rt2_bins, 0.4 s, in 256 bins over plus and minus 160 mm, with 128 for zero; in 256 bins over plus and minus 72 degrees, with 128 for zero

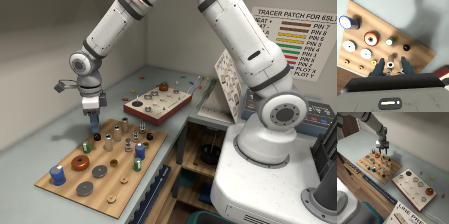R 599 108 118, 0 1 -100, 60 -80 -1, 47. Base. Camera 174 556 537, 29 -80 -52, -93 -37 6

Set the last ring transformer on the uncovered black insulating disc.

0 128 137 133 128 128 128 102 128 128 128
